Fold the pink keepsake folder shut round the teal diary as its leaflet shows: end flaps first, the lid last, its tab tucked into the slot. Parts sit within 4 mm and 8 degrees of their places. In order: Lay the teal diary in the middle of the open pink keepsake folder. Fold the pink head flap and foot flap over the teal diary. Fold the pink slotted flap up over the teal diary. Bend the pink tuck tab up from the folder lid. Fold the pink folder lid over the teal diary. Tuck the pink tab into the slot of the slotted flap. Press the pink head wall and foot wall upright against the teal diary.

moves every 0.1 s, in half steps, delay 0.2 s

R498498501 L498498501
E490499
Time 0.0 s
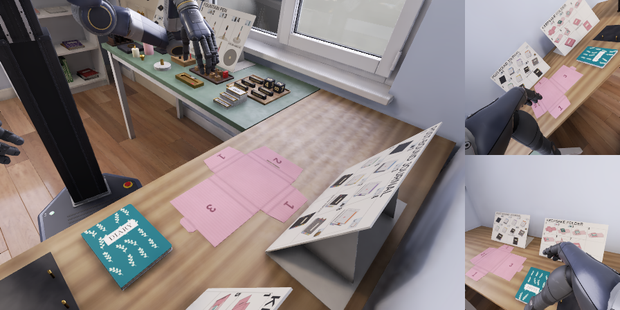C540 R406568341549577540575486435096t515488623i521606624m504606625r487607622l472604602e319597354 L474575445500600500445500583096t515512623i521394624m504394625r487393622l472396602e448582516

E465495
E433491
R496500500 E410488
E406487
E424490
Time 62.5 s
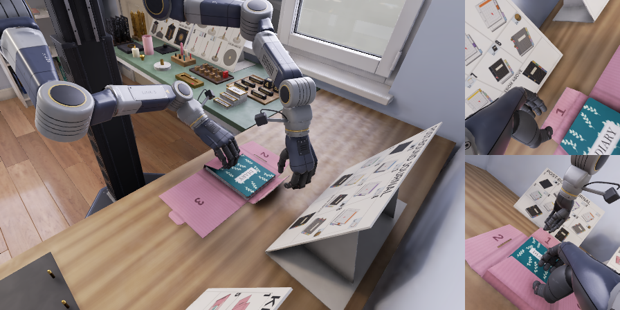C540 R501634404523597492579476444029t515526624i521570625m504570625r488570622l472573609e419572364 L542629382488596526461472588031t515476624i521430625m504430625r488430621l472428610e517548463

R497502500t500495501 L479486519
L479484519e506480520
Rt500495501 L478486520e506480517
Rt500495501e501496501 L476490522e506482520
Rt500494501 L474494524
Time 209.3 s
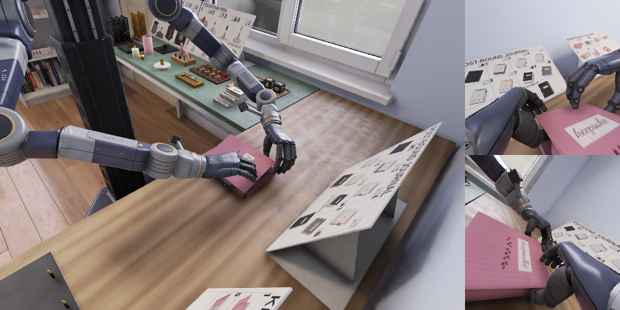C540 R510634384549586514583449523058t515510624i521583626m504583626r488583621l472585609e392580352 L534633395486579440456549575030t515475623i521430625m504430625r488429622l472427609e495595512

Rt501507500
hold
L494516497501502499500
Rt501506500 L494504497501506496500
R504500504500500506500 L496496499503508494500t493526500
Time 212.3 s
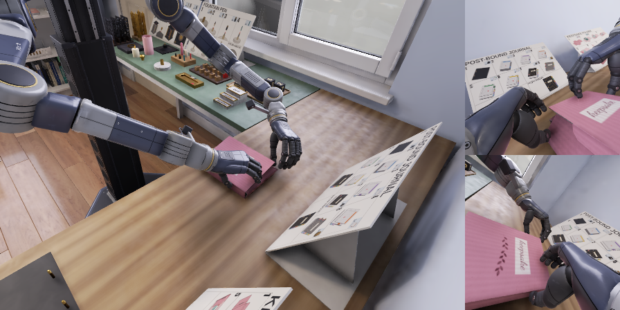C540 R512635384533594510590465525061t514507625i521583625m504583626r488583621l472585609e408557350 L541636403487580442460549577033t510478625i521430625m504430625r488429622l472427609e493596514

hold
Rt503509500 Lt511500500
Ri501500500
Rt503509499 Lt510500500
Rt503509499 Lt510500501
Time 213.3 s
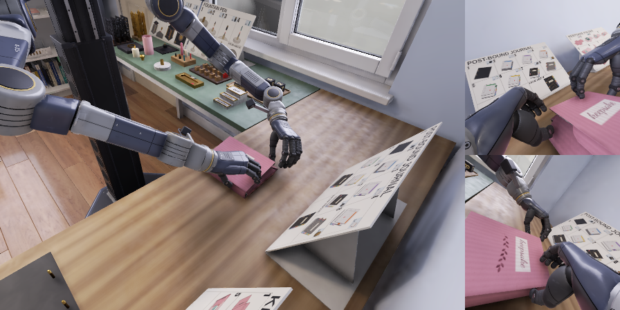C540 R511635384534594510590465527056t516512624i521583626m504583626r488583621l472585609e407559350 L541635405487580442458549576030t520475625i521430625m504430625r488429622l472427609e492596516

R497498500t500502500 L507510515t497503500
Rt500500501 L502512507t494500499
Rt500499501i500499501 L499514501t494499499
Rt499498500 L496510499
Rt499498500
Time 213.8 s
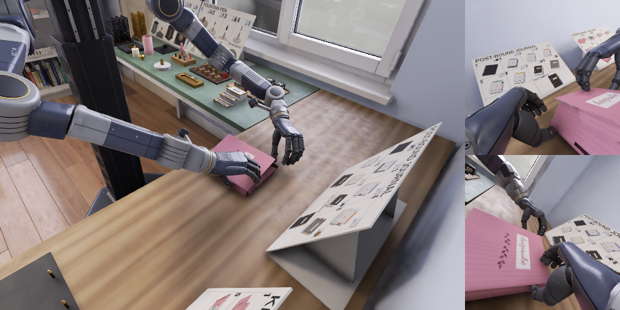C540 R511635384535593511589463528052t517516624i521583625m504583626r488583621l472585609e405561349 L544637409488580441457549576033t521478625i521430625m504430625r488429622l472427609e491597516

Rt499497499 L497498500
Rt499497500
Rt499497500
R500500503500498497500 L491500497500498500500
R501500504500494497500i500501500 L486500492500494500500
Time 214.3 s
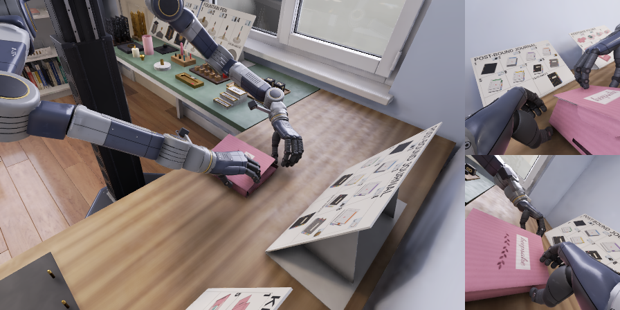C540 R511635384535593512589463528056t515512624i521582626m504583626r488583621l472585609e405561349 L544638409488580441457550576032t516477624i521430625m504430625r488429622l472427609e490598516

R501500504 L486498492
R501500504501498499500 L490496493
R503500506 L490496493
L490494493t502499501
R500502503499500501500i501502500 L490494493
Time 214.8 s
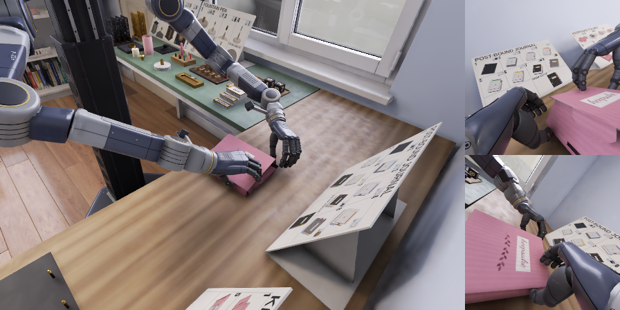C540 R512634385537592513587461530057t515510624i521582626m504583626r488583621l472585609e404564350 L542638407490580441455549574032t513477624i521430625m504430625r488429622l472427609e489598516

L491494492t505497501
L490494490t506497500
Ri501503500 L490496490t507496500
Rt501502500 L489498492t509495500
L490498493t510494499
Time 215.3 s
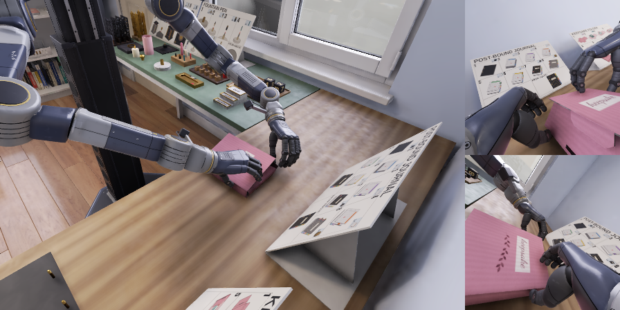C540 R512634385537592513587461530058t515510624i521581625m504583626r488583621l472585609e404564350 L541637407490580441455549574034t510479625i521430625m504430625r488429622l472427609e489598517

Ri501504500
Lt511494499
R499506504499500504500 Lt511494499
hold
R499508504i501504501 Lt511494500
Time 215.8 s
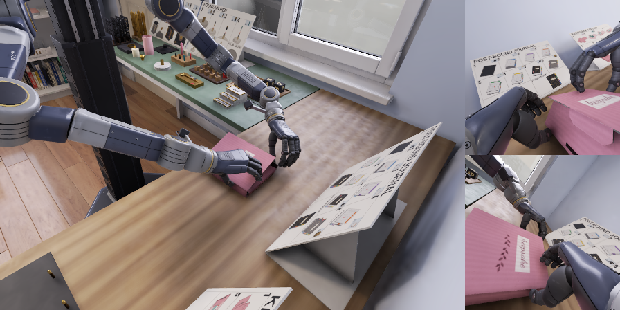C540 R512634384537592513587461529057t515510624i521582625m504583626r488583621l472585609e403564350 L541637407491580441455549575033t512477624i521430625m504430625r488429622l472427609e490598517

Rt500502500
hold
Lt510494499
Ri501505501 Lt510494499
Rt500501500 Lt511495499
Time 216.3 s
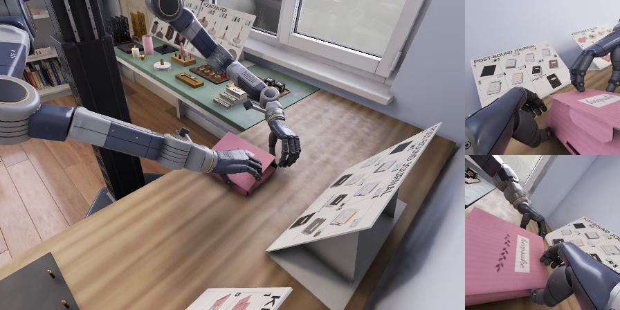C540 R512633384537592513587461529056t515511624i521582625m504583626r488583621l472585609e404563350 L541637407491580441455549575032t514476625i521430625m504430625r488429622l472427609e489598517

Ri500505500
Rt500499500
Lt510495499
hold
Ri501505500
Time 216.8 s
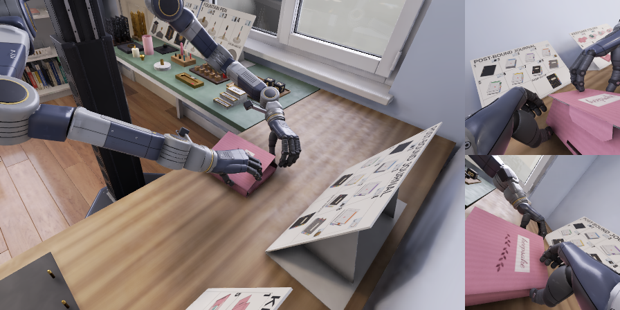C540 R512633385537592513587461529056t515511624i521583625m504583626r488583621l472585609e404564350 L541637407491580441455549575031t515476624i521430625m504430625r488429622l472427609e490598517

hold
hold
hold
R496510504501498493500 Lt509496500
R493508504505498483500
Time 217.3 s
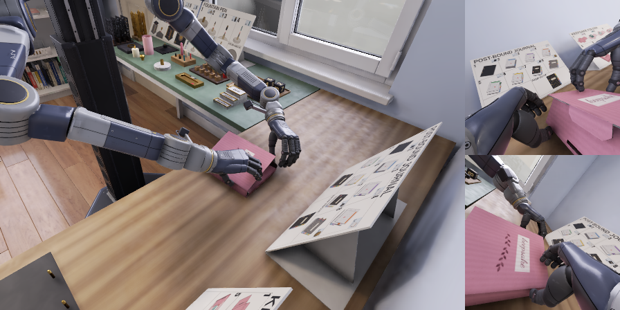C540 R512633384537592513587461529057t515511624i521583625m504583626r488583621l472585609e404564350 L541637407491580441455549575031t516476624i521430625m504430625r488429622l472427609e490598517

R493504504507500482500i501505501 Lt507497500
R494500503504500484500
R496500501501500490500i500500501 L491496494t503499500
R497500500501500496500i499496500 L490496493
Ri499495499 L490496493t501501500
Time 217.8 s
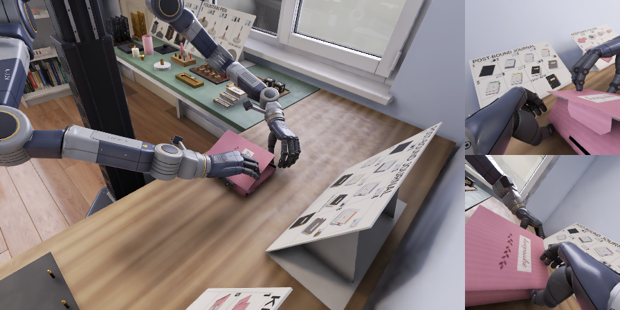C540 R511634385548586517582449528061t514509624i522588626m504583626r488583621l472585609e394579352 L541637406490580441455549575028t520473624i521430625m504430625r488429622l472427609e490598517

R500500503499500501500t502502500 L490496493t500501500
R500500503497500506500i500498500 L491496492t500502500
R501502504497500509500t502503500 Lt500501500
Lt501501500
Ri500499500 Lt501501500
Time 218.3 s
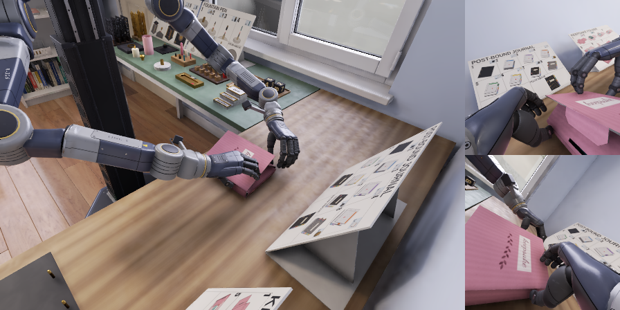C540 R511634385547587516582450528059t514509624i521583625m504583626r488583621l472585609e395579352 L540636404490580441455549574031t517475624i521430625m504430625r488429622l472427609e490597517

hold
Rt503504501 Lt501501500
L494500497
R499500501500500503500 L493500496
R499500504499502504500t503504500 L491502494500502500500
R500502506499502507500 L493502496
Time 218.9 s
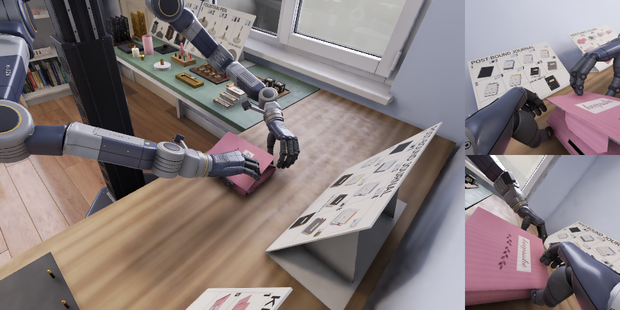C540 R512634385545588516583452528058t514510625i521582625m504583626r488583621l472585609e396576351 L539636404490580441455549574031t515476624i521430625m504430625r488429622l472427609e490597517

R503502506499500510500i500501500
R503502506497500511500t503504500 L497500500e506496500
R503502506496500510500 L499500501
R501502504497500509500 L500500503
R501502504499500507500t504504500
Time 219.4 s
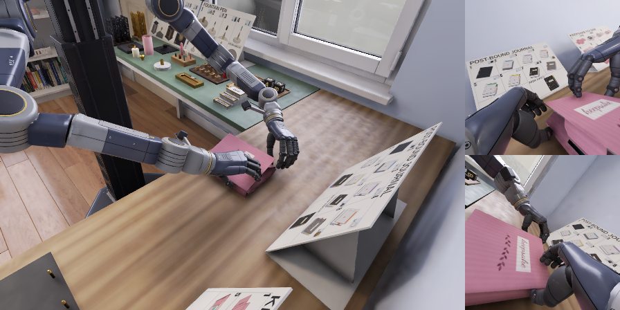C540 R512634385539591513587459529058t514510625i521583625m504583626r488583621l472585609e402567350 L539636404490580441456549575031t514476624i521430625m504430625r488429622l472427609e490597517

R501500504499500504500 L499500501
hold
Lt502500501
hold
hold
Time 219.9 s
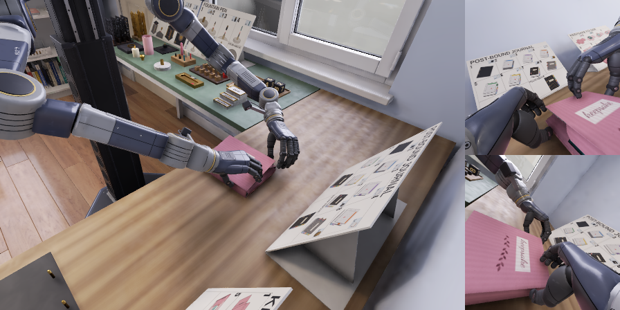C540 R512635385534594512589465530058t515510625i521583625m504583626r488583621l472585609e407561350 L540636404489580441456549575031t515476624i521430625m504430625r488429622l472427609e491597517

R500500503500500503500 L497498500
R500502503499500504500t503505500 L499498501t502500500
R500502503499502504500t503505499i500499500
R501502504499502507500
R500502506499500507500
R501502504497500506500t503504500
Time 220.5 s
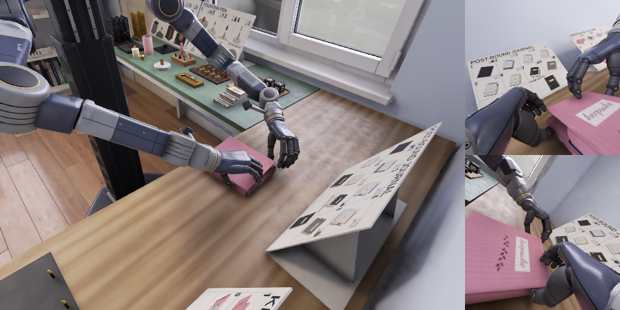C540 R512635385531595510590468530057t515511624i521583625m504583626r488583621l472585609e409558351 L540636405489580441456549575031t515476625i521430625m504430625r488429622l472427609e490597517

R500502503499500504500 Lt502500499
hold
hold
hold
Rt502504501 L496498499t502499500
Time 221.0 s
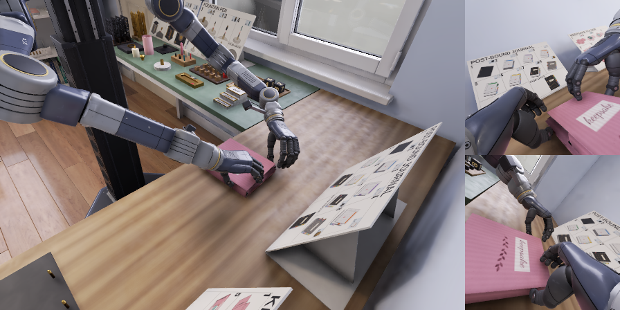C540 R513636385527596509591472531057t516511624i521583625m504583625r488583621l472585609e412554352 L540636405489580441456549575032t515477624i521430625m504430625r488429622l472427609e490597517

R497502503500502503500 L493498496
L491498494
R499504501m499499500 L491498494
R499506501500500503500 Lt503499501
R499508501499500504500 Lt504498501
R499510501499500504500t502503500
R500508503497500506500 Lt505498500
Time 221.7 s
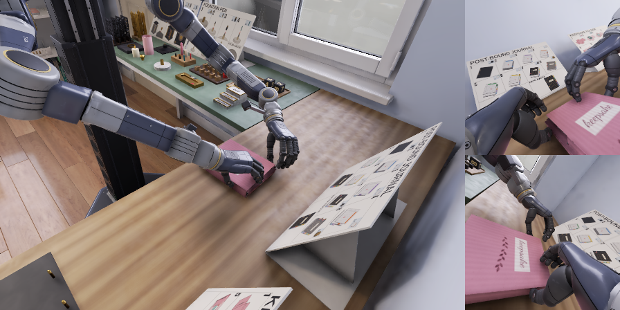C540 R512636385525596509591474531057t515511625i521583625m504583625r488583621l472585609e414552353 L539636404490580441456550575032t513477624i521430625m504430625r488429622l472427609e490597517

Rm500499500
R499508501
Lt505499500
Ri500501500
Rm501499501 Lt506498500
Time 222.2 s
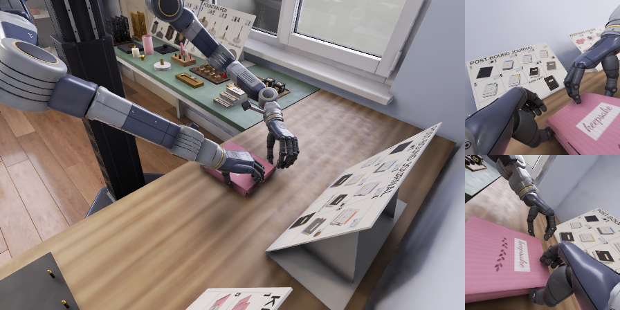C540 R513637385522597507592477531057t515511625i521582625m504583625r488583621l472585609e416550354 L539636404490580441456549575032t514476625i521430625m504430625r488429622l472427609e491597517

hold
R494504500501502501500 L496498496501500501500t506502500i500496500m500496500r500496500l500496500
R482484502503508500500 L500488497513502501500t506512500i500488500m500487500r500488500l501491500
R466466506503514497500 L504478499527502501500t506515500i500488500r500488500l500488500
R458462520501518490500 L503474497533500501500t504513499
R451476539501518484500t499499500m499501500e499452501 L496480490534500502500t498505500l500496500e596358473
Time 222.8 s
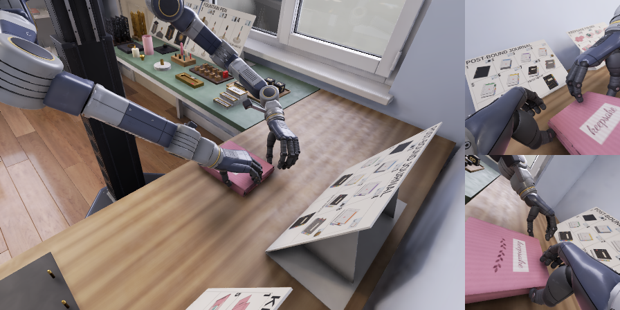C540 R511635385523597507593476527056t516512625i521583625m505582625r488583621l472585609e415548354 L539635404488584447456544579047t518484625i521422625m504422626r488421622l473421609e494593517

R451482547503518483500t499497500e499476501 L490484485533498504500t495499500e588348443
R456484549503518483500t498497500e490506493 L490486482533496504500
R455488546503520483500e481536485 L488488480533496504500e533416449
R458488549503520483500e476560482 L488488478533496504500e527396406
R465492550501518482500e487566493 L488492480531494505500e519386391
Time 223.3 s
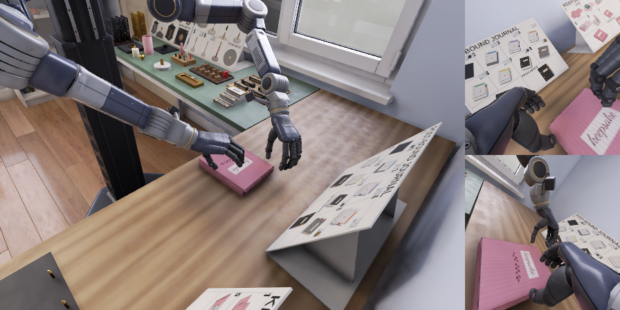C540 R499629396538593504592462511057t515511625i521583625m504583625r488583621l472585609e413538352 L538631402487596475455516588058t516490624i521417625m504417625r488417622l473414609e518555508

R472498549500518480500 L491490478533494504500
R480502550498518482500 L481498479533494507500
R484506551498518482500e525568529 L483500478531494505500
R487512551498518482500e529572539 L481504476530492507500
R491514550498518482500e528574546 L477506475531490508500e490514432
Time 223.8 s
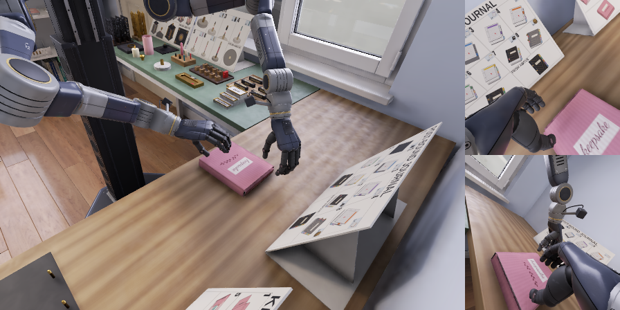C540 R492627409553585496585447495057t515511625i521583625m504583625r488583621l472585609e412555352 L535630397482598504451488586058t515490624i521417625m504417625r488417622l473414609e521535485

R496516544498520482500e526572553 L476508476531490508500
R501520540497520483500 L474510478530490507500
R509528525497516486500 L473516482528490505500
R513532510497514489500 L470522488524490507500
R510520501498508493500 L479514493516492504500
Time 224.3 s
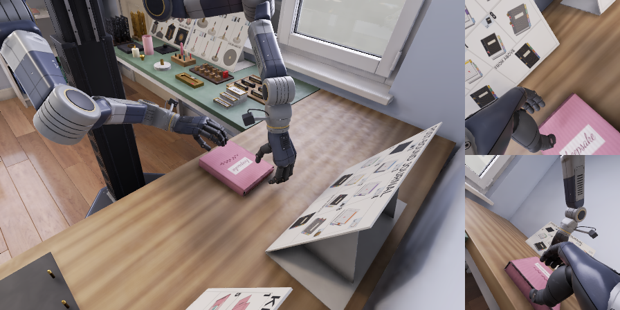C540 R492632420564575484573434482057t515511625i521583625m504583625r488583621l472585609e419574365 L529632391473592529445461574058t515490624i521417625m504417625r488417622l473414609e518536466

L490504499
hold
hold
hold
Rt501499500
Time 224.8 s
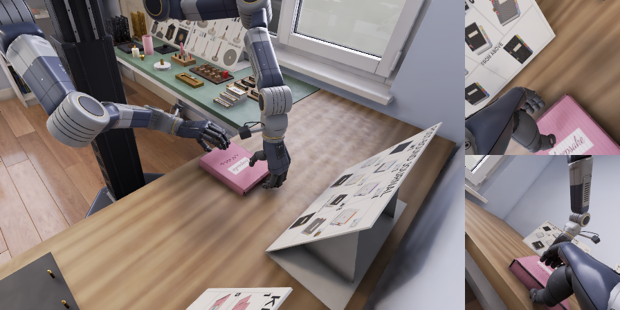C540 R494635421566572480569431479057t515511625i521583625m504583625r488583621l472585609e420581371 L525635390469588536443453567058t515490624i521417625m504417625r488417622l473414609e515539458

R497498500
R494498500
hold
R497498500
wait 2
R501498499500502500500 L487500504500502500500
R503498497500504500500 L478500509500504500500
R503500497 L478498512e506504517
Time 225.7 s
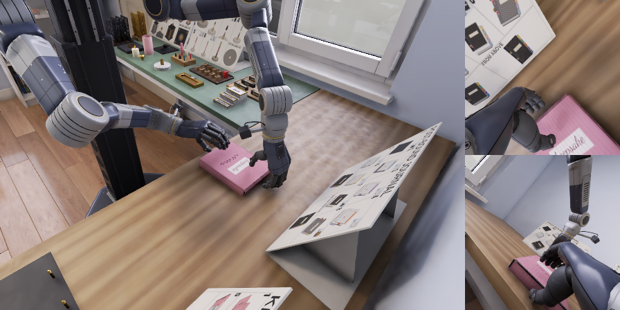C540 R493635421566573480569431479058t515511625i521583625m504583625r488583621l472585609e420581370 L525635390470588536443453567058t515490624i521417625m504417625r488417622l473414609e515539458

R503500497 L482498513e507510518
R504500496 L485500513e504504513
R504498493t499500500 L485500513
R504498493 L486502512i500502500
R504500493 L487502510i500504500
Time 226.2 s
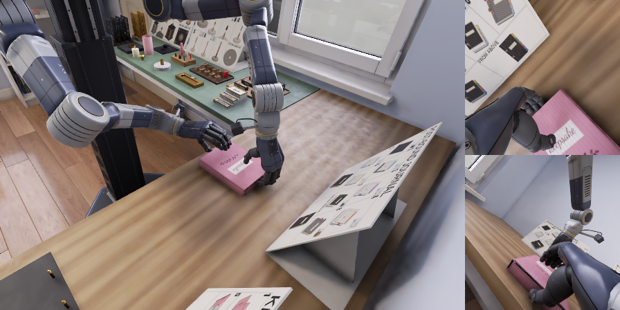C540 R495635420566573480569431478058t516510625i521583625m504583625r488583621l472585609e420581371 L521635393470588536444453568059t515490624i521415625m504416625r488417622l473414609e517539461

Rt498502500 Li500505500
Rt498503500 Li500506500m501503500
Rt497504500 L492504506i500507500
Li500508500m501504499
R503500494497500497500t497505500 Li500509500m501505499
R503500494496500493500t496505500 L489502509
R504500493496502487500 L485502513i500510500m500505500
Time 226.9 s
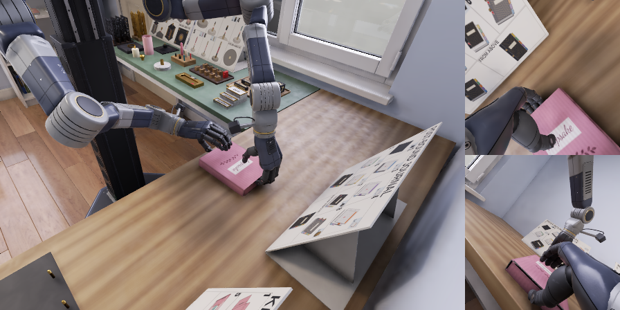C540 R495635419565573480570432478060t517508624i521583625m504583625r488583621l472585609e420580370 L520635394471589536443454568061t515490624i521413625m504415625r488417622l473414609e517538462

R504502490496502487500t496506499 L482502513m500506500
R505502489496500487500t496507499 L482502513i500512500m500507500
Rt495508500 Lm500509499
R508502489496502493500t495510500 L485504513i500514500m501510499
Rt495511500e506496506 Li500515500m501511499r500502500
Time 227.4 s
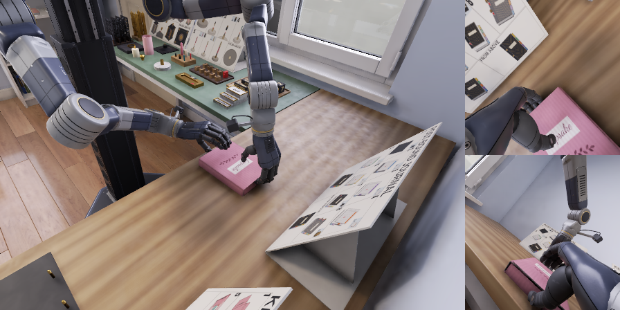C540 R495635419570568479565427479062t516507624i521583625m504583625r488583621l472585609e419582371 L519635395471589535443455569062t515490624i521412625m504413626r488415622l473414609e517537463

R508504489496502496500t495512500 Li500517500m501512499
Rt494513500 Lm500513498
L485508510i500518499m500514498r500502500
R507502490497502500500t494513500 L489508506i500519499
R506502491497502503500t494514500 L492508503i500519498m501514498r500502499
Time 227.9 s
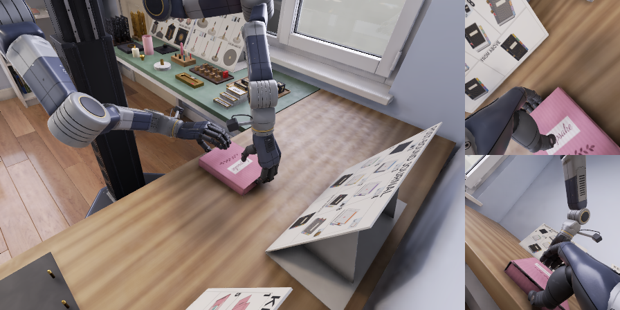C540 R495635419571568479564426479061t516507624i521583625m504583625r488583621l472585609e420581372 L519634395472589535443455569062t515490624i521413626m504413626r488416622l473414609e517536463

R504502493499502504500 L496508501i500518498m501513498r500501500
R501500496500502503500 L499506499r500499500
R500498497499500501500t494512499 L497504497i500514498
R499498499499500501500t494511499 L500500497i500511498m500505499
R499496499 L500498497i500508499m500502500
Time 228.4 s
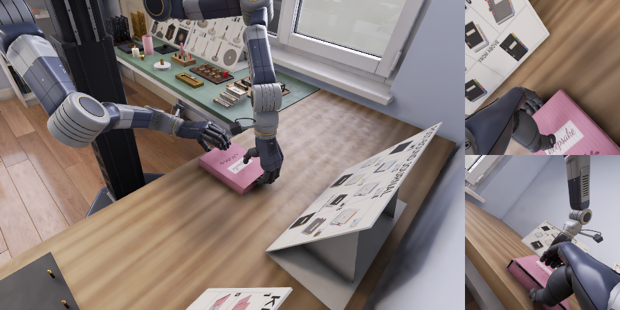C540 R494635420566572480568431478057t515512625i521583625m504583625r488583621l472585609e420581371 L521636393471589536443454568052t515490624i521423625m504423624r488417622l473414609e517538462

R497496500 L501498496i500505499m500499500
R496496501500500500500t498507499 L501498496i500503500m500496501
R494494503500500503500t500504499 L503498494i500501500m500493501
R493494504500500503500t501501500 L506496491i500499500m500493501
R490494507501500504500t502498500 L507494490i500497500
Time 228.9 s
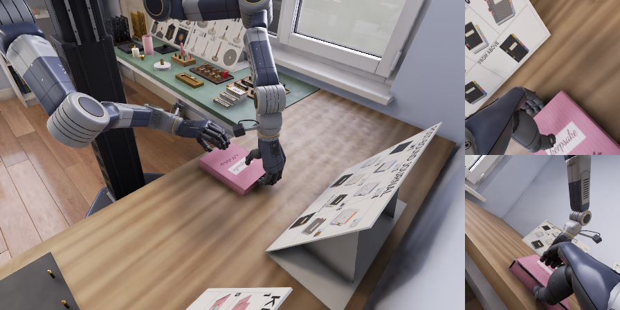C540 R494635421565573480569431478050t510518624i521583625m504583625r488583621l472585609e420581371 L522635392470588537444453568050t515489624i521426625m504424624r488417622l473414609e517540461

Rt503493501 L506494494i500494501
Rt503492501 Li500493501
Rt502494500
Li500497500
hold
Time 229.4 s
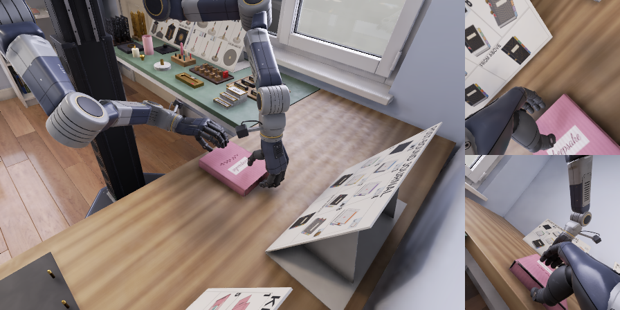C540 R492634422563575480571434477056t514513625i521583625m504583625r488583621l472585609e420581371 L524635390470588537444452568056t515489624i521419626m504418625r488417622l473414609e516541460

hold
L531490500500494500500e498506493
L562482502501488501500e497508492
R499498501 L568484505504480504500
L560490508506476506500
L557492508504472504500
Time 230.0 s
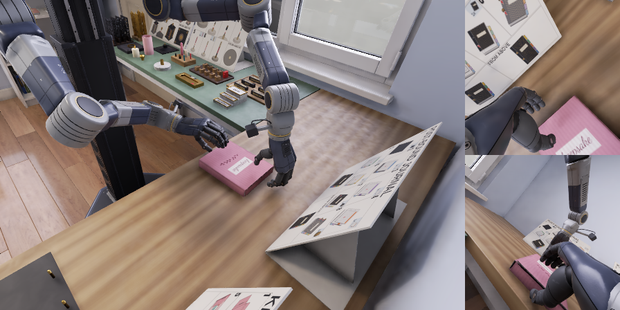C540 R492634422563575480571434477057t514511624i521583625m504583625r488583621l472585609e420581371 L531633390468588536441452565057t515490624i521417626m504418625r488417622l473414609e516541459

L552492509504474504500
L530494507503484503500
L507498504
L499498501
hold
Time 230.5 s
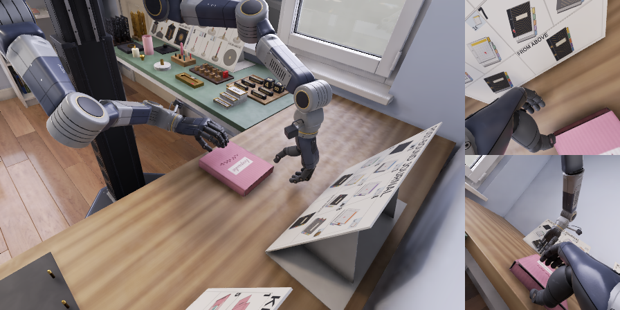C540 R492634422563575480571434477057t514511624i521583625m504583625r488583621l472585609e420581371 L545631392456584531432446549057t515490624i521417626m504418625r488417622l473414609e514547455

R494496500 L497496500499502499500
R483480500500498503500e500484489 L489492503490508490500
R470464499502496507500e495474476 L479488510481514482500
R466458492502496510500e488468463 L473486516477516478500e522448566
R467460482503494511500e481462456 L472486515477516478500e515452556
R467462474503494511500e474456452 L472486512476516479500e506460551
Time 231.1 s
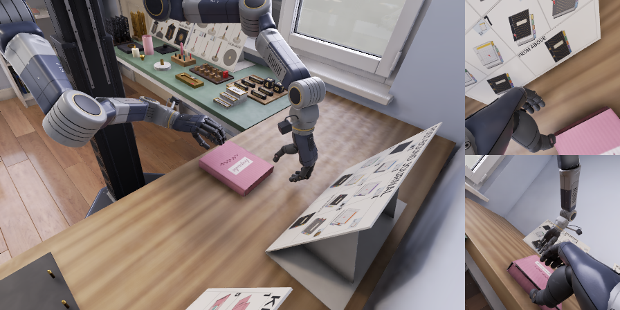C540 R489630422562576482573436478057t514511624i521583625m504583625r488583621l472585609e419578368 L543630393464589527431455557057t515490624i521417626m504418625r488417622l473414609e517542462

R467464468503494511500e470452451 L471490513476516482500e506474551
R468466467503492511500e467448451 L471492516476516482500e508486555
R468468467503492511500 L469492517474518481500e507496559
R470470465503492511500 L468492519474518481500e507512565
R471472461503492511500 L466494520474516483500
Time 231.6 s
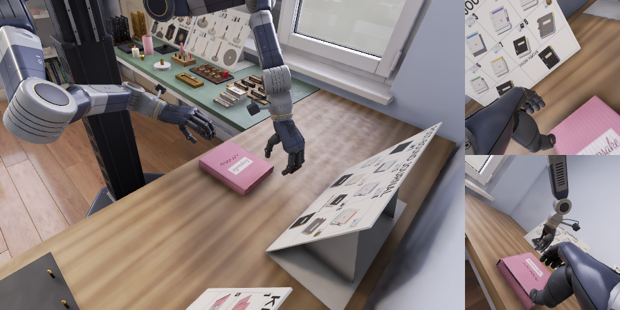C540 R481622416555582487580443480057t514511624i521583625m504583625r488583621l472585609e412566356 L538628395484598512434480573057t515490624i521417626m504418625r488417622l473414609e520532478

R474476455502492510500 L465498522473516485500
R477478452500492508500 L465500522471516486500
R477482452502492510500e442428471 L465500522470516485500
R477482452502490510500e443426481 L468502522471516483500
R477482452500490508500e438430484 L471512522473516485500
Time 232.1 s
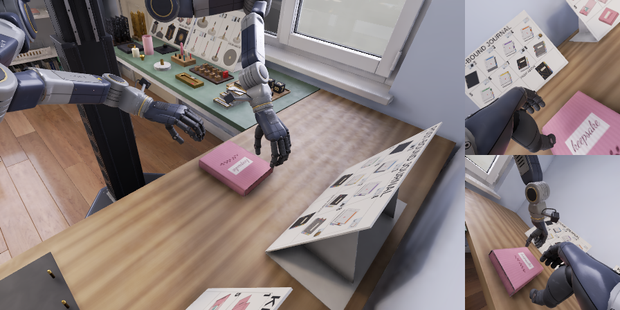C540 R473614404547588493587453486057t514511624i521583625m504583625r488583621l472585609e398550344 L529627400501599485447513584057t515490624i521417626m504417625r488417622l473414609e520542499

R478484457502492507500e440442490 L473524516477514489500
R485490472501496504500 L483524509487508493500
L494516503
L499512501
L499508501500500500500
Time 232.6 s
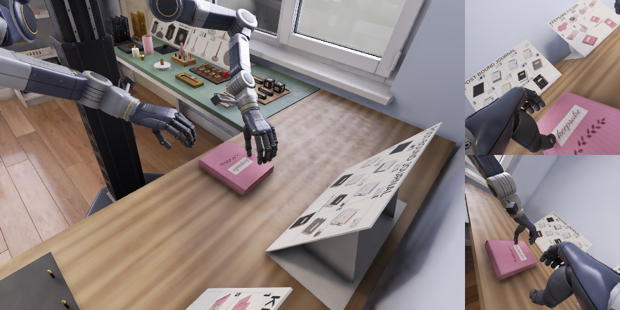C540 R468610393541591497591459492057t514511624i521583625m504583625r488583621l472585609e384534341 L522630404509593464460537584057t515490624i521417626m504417625r488417622l473414609e510568519

L499506501
hold
hold
L499496499
L500480503
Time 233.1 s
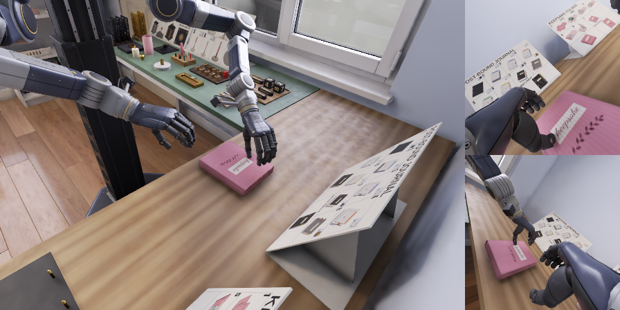C540 R468610393541591497591459492057t514511624i521583625m504583625r488583621l472585609e384534341 L522631404509593464461537584056t515489624i521417626m504417625r488417622l473414609e509569519

L505452518
L511432538499502499500
L519438558496504499500
L527454573496504499500
L532466582496506499500
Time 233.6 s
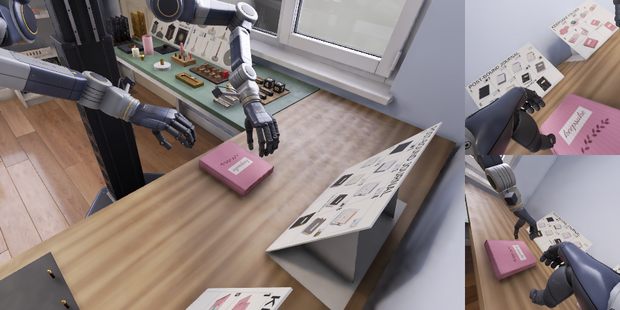C540 R468610392540591497591459492057t514511624i521583625m504583625r488583621l472585609e384534341 L523625407509593464461537584057t515489624i521417626m504417625r488417622l473414609e510559523

L532468582496506499500
L532468582497506500500
L531468574497506500500
L519480546
hold
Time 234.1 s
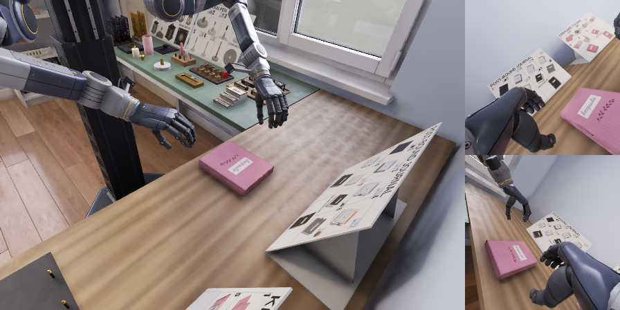C540 R468610393541591497591459492057t514511624i521583625m504583625r488583621l472585609e384534341 L532612429508591459466541585057t515489624i521417626m504417625r488417622l473414609e502540538

hold
hold
L497498500
hold
hold
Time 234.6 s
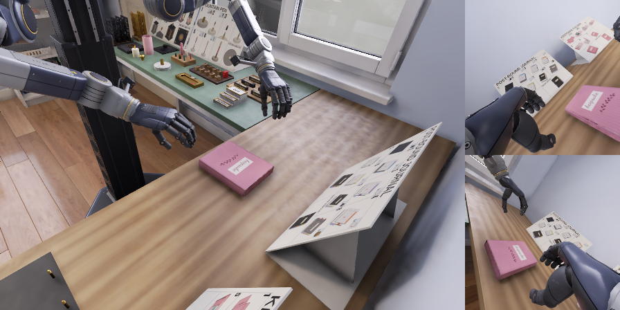C540 R468610392540591497591459492057t514511624i521583625m504583625r488583621l472585609e384534341 L535610435507591458467542585057t515489624i521417626m504417625r488417622l473414609e499535540

hold
hold
hold
hold
hold
